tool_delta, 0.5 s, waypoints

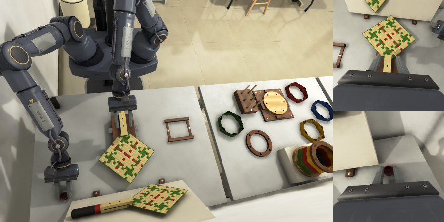R -232 926 53, 9 62 -78, -99 0 -12, 28. L -27 833 333, 13 77 -63, -98 0 -20, 44. Base. Camera 942, 17 88 44, 98 -19 0

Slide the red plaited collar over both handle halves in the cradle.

R514493422499499514473 L531430466 B500500500
